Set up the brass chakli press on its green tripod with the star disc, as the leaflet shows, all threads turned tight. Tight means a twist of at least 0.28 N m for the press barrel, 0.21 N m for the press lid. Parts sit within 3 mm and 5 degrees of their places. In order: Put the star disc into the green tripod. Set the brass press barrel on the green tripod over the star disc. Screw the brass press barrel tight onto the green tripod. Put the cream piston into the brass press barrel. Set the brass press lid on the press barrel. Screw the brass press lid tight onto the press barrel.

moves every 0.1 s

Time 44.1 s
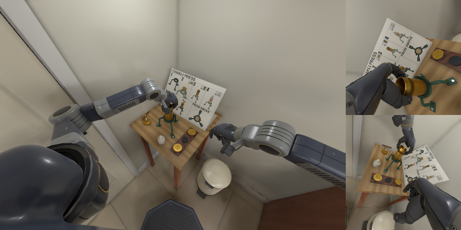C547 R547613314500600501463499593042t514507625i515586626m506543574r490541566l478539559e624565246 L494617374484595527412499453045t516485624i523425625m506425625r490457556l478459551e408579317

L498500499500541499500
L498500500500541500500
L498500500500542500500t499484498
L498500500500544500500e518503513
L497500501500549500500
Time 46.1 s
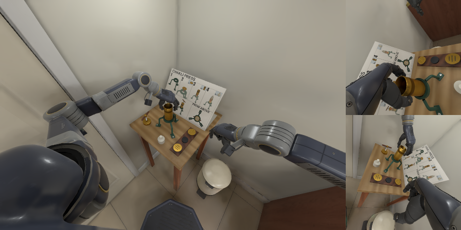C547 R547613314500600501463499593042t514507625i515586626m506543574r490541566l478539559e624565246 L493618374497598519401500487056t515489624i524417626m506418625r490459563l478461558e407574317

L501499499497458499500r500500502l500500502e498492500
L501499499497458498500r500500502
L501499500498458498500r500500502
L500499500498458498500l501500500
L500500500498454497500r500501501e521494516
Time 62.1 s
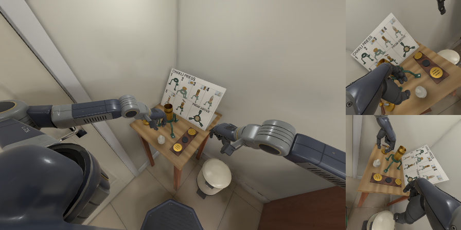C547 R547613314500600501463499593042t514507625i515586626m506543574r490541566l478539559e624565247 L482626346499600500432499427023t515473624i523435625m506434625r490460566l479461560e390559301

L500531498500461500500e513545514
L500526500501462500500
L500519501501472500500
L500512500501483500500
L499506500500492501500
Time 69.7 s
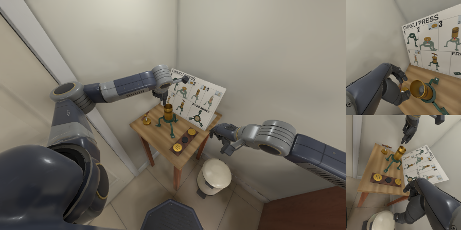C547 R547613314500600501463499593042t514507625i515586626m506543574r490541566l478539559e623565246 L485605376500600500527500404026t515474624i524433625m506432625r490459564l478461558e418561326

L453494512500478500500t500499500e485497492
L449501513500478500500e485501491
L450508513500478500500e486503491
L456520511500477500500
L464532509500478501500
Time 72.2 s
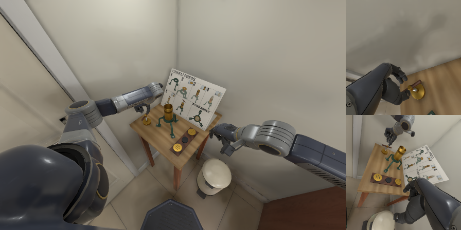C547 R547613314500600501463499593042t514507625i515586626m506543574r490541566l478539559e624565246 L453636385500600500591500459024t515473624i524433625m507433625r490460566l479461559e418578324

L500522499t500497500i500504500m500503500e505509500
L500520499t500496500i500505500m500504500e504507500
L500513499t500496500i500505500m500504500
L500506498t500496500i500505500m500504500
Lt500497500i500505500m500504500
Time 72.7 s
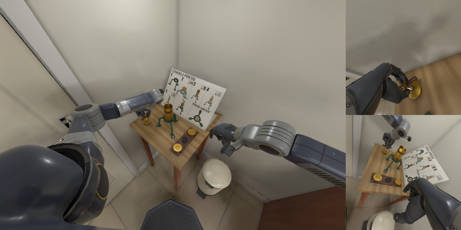C547 R547613314500600501463499593042t514507625i515586626m506543574r490541566l478539559e624565246 L453645385500600500591500460015t515468624i524439625m507438625r490460566l479461559e420582323

L500499499t500496500i500505500m500504500
Lt500496500i499501499m500504500
Lt500501500i499500499m500505500
Lt500496499i499504499m500502499
Lt501488496i499509498m499504497r500500498l500500498
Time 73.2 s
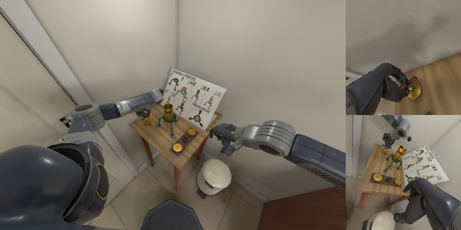C547 R547613314500600501463499593042t514507625i515586626m506543574r490541566l478539559e624565246 L453645385500600500592500460010t515467625i524441625m507442626r490460566l479461559e420582323

Lt501485495i499509498m499505497r500500497
L500498499l500500497
L500492499r500500497
L500484499m500506498r500500497l501499498
L500473499501502500500r500500497l501499498
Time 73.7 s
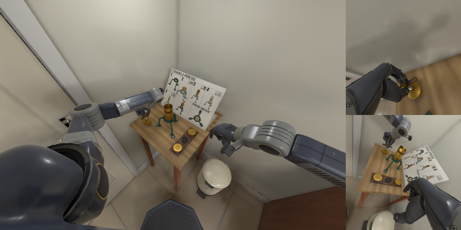C547 R547613314500600500463499593042t514507625i515586626m506543574r490541566l478539559e624565246 L453642385500600500592500460008t515465624i524443626m506441625r490460562l479460556e419581323

L500463499501505500500t502486495i498508497m500507497r500500497l500499498e492480501
L500454498500508500500t502484494i498509496l500500498e491475501
L502449498500510500500t502482494i498510497m499508496r500499497l500500498e491474500
L505447498500511500500t502481493i498510496l500499498e493473500
L507447497500512500500m499509496e495472500
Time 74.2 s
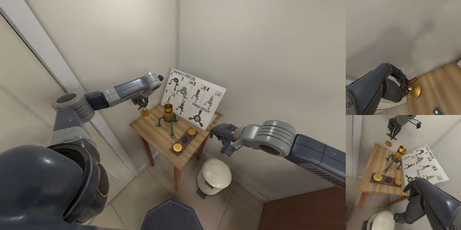C547 R547613314500600500463499593042t514507625i515586626m506543574r490541566l478539559e624565246 L455618385500600501584500446007t515465624i524443626m506442625r491459558l479459552e414568323

L511447496500512500500t503481493r499499499l500499499e499474501
L515448495500512500500e503475502
L522452493500512500500e507468503
L530459490499512500500m500508496r500499499l500500499e512458503
L539471488500512500500e518463505
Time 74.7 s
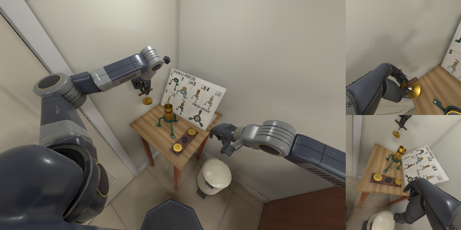C547 R547613314500600500463499593042t514507625i515586626m506543574r490541566l478539559e624565246 L465592382500600500570500428007t515465624i524443625m506442625r490458557l478458551e416551324

L546484486500512500500e524480509
L548495486500512500500e525494511
L545500487500512500500e525499511
L537504489500511500500
L529507490500509499500
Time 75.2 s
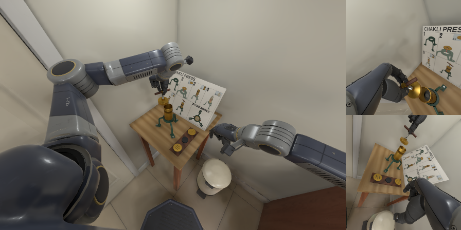C547 R547613314500600500463499593042t514507625i515586626m506543574r490541566l478539559e623565246 L488590375499600500552500415007t515465624i524443625m507442625r490458556l478458551e428546328

L517508494500507499500
L507508497500504500500
L502505498500502500500
hold
hold
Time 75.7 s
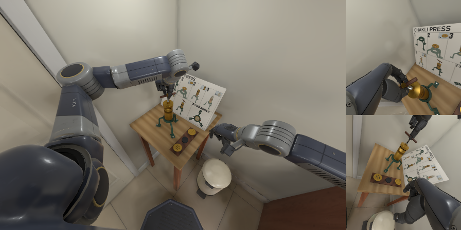C547 R547613314500600501463499593042t514507625i515586626m506543574r490541566l478539559e624565246 L493593374500600500546500411007t515465624i524443625m507442625r490458556l478458551e430548330

hold
hold
L499499499
hold
L499499498
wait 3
L500500499
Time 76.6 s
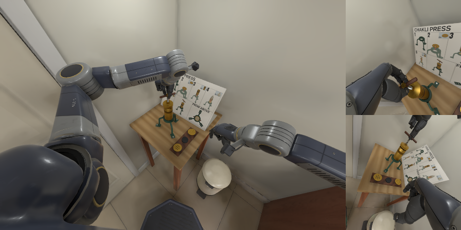C547 R547613314500600501463499593042t514507625i515586626m506543574r490541566l478539559e623565246 L493593374500600500546500411007t515465624i524443625m507442625r490458556l478458551e430548330

L500502498
L500504498
L500505499
L500505499
L500504499
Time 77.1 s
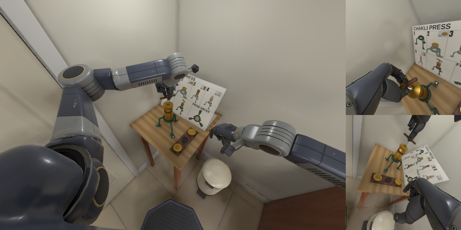C547 R547613314500600501463499593042t514507625i515586626m506543574r490541566l478539559e623565246 L493596374500600500546500411007t515465624i524443625m507442625r490458556l478458551e430550330

L499504498
L499504498e500500500
L500503498e501498500
hold
hold
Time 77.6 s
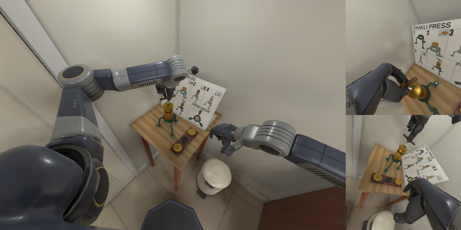C547 R547613314500600501463499593042t514507625i515586626m506543574r490541566l478539559e624565247 L493597374500600501546500411007t515464624i524443625m507442625r490458556l478458551e429549330

L500501499500511500500
L500500499500524500500
L500500498499539500500e466507486
L500500498499549500500
L500500498500552499500e463517480
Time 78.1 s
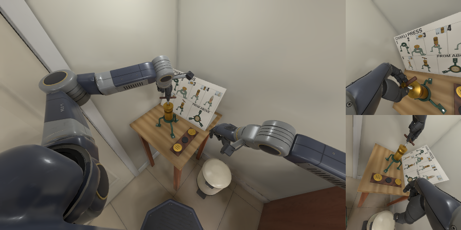C547 R547613314500600501463499593042t514507625i515586626m506543574r490541566l478539559e624565246 L493597374499600499495499400007t515465624i524443625m507442625r490458556l478458551e416553324

L500501498500550499500t503483494i498509497r500499500e469514481
L501501499501542499500t501492498i499504499m500504499
L501500499501533499500t500501500i500499500m500499500r500501500
L501500498500520500500t499501500i500498500m500498500r500501500e496510497
L501501498500508500500t499502500i500497500m500496500
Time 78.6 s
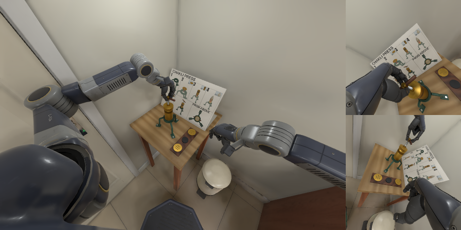C547 R547613314500600501463499593042t514507625i515586626m506543574r490541566l478539559e624565246 L493597374500600500433500426010t516467624i524441626m506441625r490458556l478458551e407559318

L501496498t500503500i500497500m500496500
L500489498t499500500i500499500m500500501r500501506l501502506
L495484495t500499500i500506500m500504501r500502510l501503509
L489483490t500499500
L483491485i499507499m500501499
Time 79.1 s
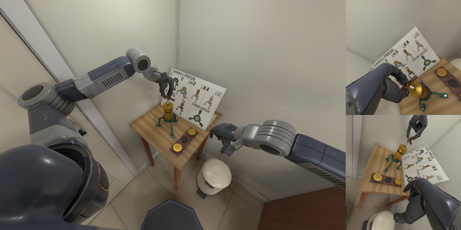C547 R547613314500600500463499593042t514507625i515586626m506543574r490541566l478539559e623565246 L491592372500600500432501427014t515468624i525442626m507435628r490460565l479461559e405557317

L479503481t500494498i499503498m499508496e483501484
L483511485t501491498i499502498m499507497r500499498l500499498
L493513493t501491498i499502499r500500497l500500497
L497510503t500500501i500502501m500503501r500500501l500500501
L496504510t499501502i501501502m501502502
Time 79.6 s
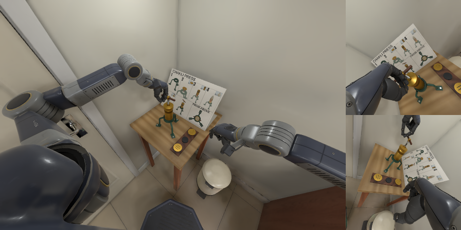C547 R547613314500600501463499593042t514507625i515586626m506543574r490541566l478539559e624565247 L485596368500600500432501427000t516460623i523447624m506445624r490460564l479461558e399560312

L496500517t499501502i501502501m501503501
L498499523t500497501i500503500m500504500
L505500525t500496500i500502500m499500500
L514500524t501491497i499505498m499503499r500500499l500500499e520498519
L523500517t501484494i498508497m499506497r500500497l501500497e523494519
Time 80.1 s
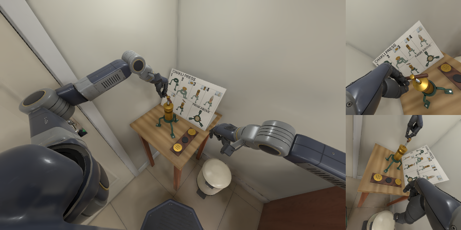C547 R547613314500600501463499593042t514507625i515586626m506543574r490541566l478539559e624565247 L487597380500600500432500427000t515459625i524450626m506450625r490460566l479461560e406561317

L528500508t502480492i497509496m500509496e522495517
L529499497t502490496i499503498m500504498r500500497l501499497e518496513
L527499486t501497499i500500499m500501500r500500497l501499497e512495508
L520499477t500498499i501500500m499500500r500500497
L512499472i500501500r500499498l500500498
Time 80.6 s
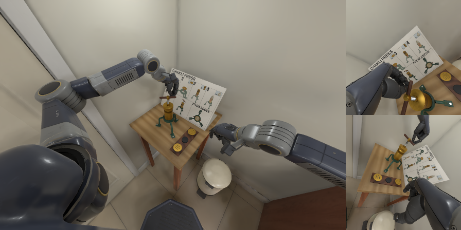C547 R547613313500600500463499593042t514507625i515586626m506543574r490541566l478539559e624564246 L500596377500600500432500427000t514458624i524450625m506450625r490460561l479460555e412558322

L502499470t501498499l499499499
L492500471
L482500476
L474500484l500500501e478501482
L471500494
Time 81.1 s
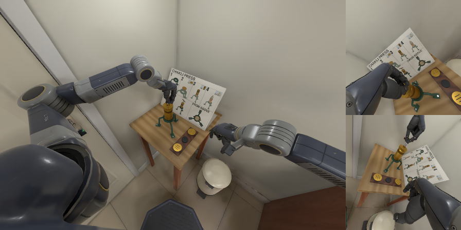C547 R547613314499600501463499593042t514507625i515586626m506543574r490541566l478539559e623564246 L494596365501600501432501427000t515458624i524450625m506449626r490459560l478459554e404558316

L471500504t501493498i498504499m500504498l501501501
L475500514t502486494i497507497m500508496l501500499
L480501522t502481493i497510496m499510495r499499498l500500498
L490501527r500499497e507500507
L501501529l500499498e513497513
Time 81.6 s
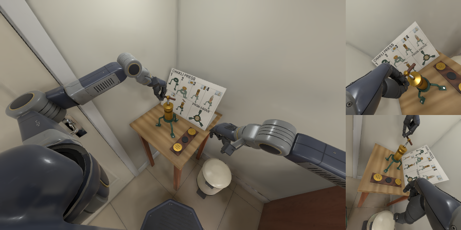C547 R547613314500600501463499593042t514507625i515586626m506543574r490541566l478539559e624565247 L484597373501600500432500427000t515456623i524451625m504452624r490458559l478459553e400561313

L511500525i497509496m501507496r500499498l500499498
L520500519t501491496i498506497m502503498r500499497l500499498
L526499510t500500499i499501499m501498500l500499498
L530499502t500502500i500499500m499498501r499500500l501500500
L528499491t500500499i500501500r500501503l501501502
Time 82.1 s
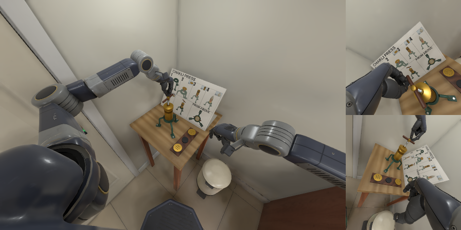C547 R547614314500600500463499593042t514507625i515586626m506543574r490541566l478539559e624565246 L494598382500600500432500427000t516457623i524450625m506451624r490457555l478458551e411560321

L524499482i500501500r500501504l501502503e509494506
L516499474l500501503e502493501
L507499469r500500502e494497496
L495500470e487500491
L486500474e482501487
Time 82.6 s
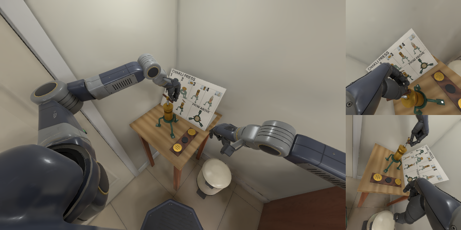C547 R547613314500600501463499593042t514507625i515586626m506543574r490541566l478539559e623565246 L500597369500600500432501427000t515456622i525449626m505451625r490458560l478460554e409558320

L482500481e484500487
L483500489t500499500i499502499
L489500495t500493498i498507498m500505498
Lt501487495i497508497m500508496r500500499l501500499
L499499499t502485494i497509496m500509495r500499497l500499498
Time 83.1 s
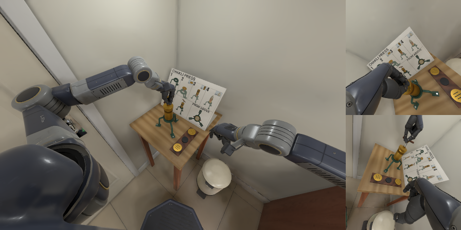C547 R547613314500600501463499593042t514507625i515586626m506543574r490541566l478539559e624565246 L494597364500600500432500427000t515455623i524451625m505450626r490458560l478460554e403558315

Lt502484494m500509495
Li497508496m500509495l500499498
L497499499r499499498
L495499499t502491496i498506497m500506496r499499498l500499498
L494499498t501500500i499502500m501502499r500499498
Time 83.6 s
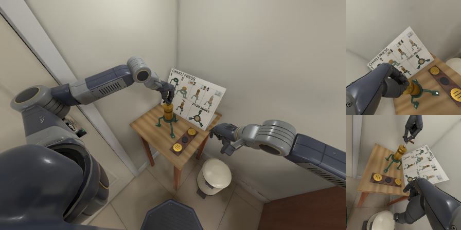C547 R547613314500600501463499593042t514507625i515586626m506543574r490541566l478539559e623565246 L493597364500600500432500427000t515453622i524450625m505450625r490457556l478458551e403558315

L494499499t500503500i500501500m501501499r500500499l501500500
L493499500r500501502l501501502
L493500500m500502499r500502503l501502503
L494500500r500501503
L493500501r500501502l500501502
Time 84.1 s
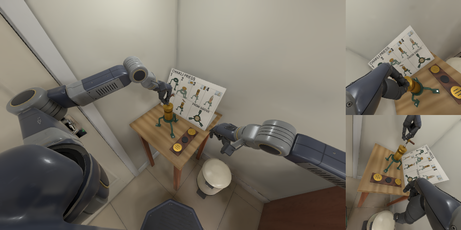C547 R547613314500600501463499593042t514507625i515586626m506543574r490541566l478539559e623565247 L490597364500600500432500427000t514457623i524452625m506448626r490458558l479459553e401559313

L492500502r500500502
L492500502
L491500503m500504498r500500501
L490500504
L490501505
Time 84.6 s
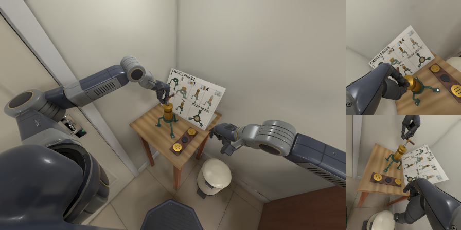C547 R547613314499600501463499593042t514507625i515586626m506543574r490541566l478539559e623565247 L488597365501600500431501428000t514458623i524452625m507446627r490459560l478460554e399560312

L490501506
L489501507
L488501508
L488501509
L498501500500500500500
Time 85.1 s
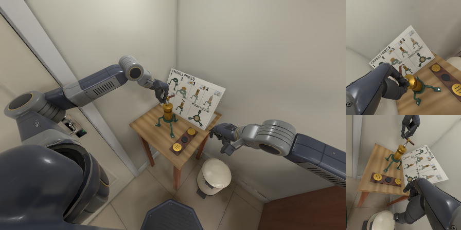C547 R547613314499600501463499593042t514507625i515586626m506543574r490541566l478539559e623565248 L486596367501600500430501428000t514458623i524452625m507447626r490459560l478460554e398561313

Lm498505498
hold
hold
hold
hold
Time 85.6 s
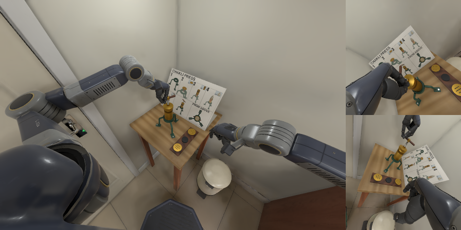C547 R547613314499600501463499593042t514507625i515586626m506543574r490541566l478539559e623565247 L487597366501600500430501429000t514458623i524452625m506449626r490459560l478460554e399561312

L501500498
L504498496
L505492496
L502484497t501498499i501496501l501500501
L496475493t501506500i502490502m501495500r500500501e498485497
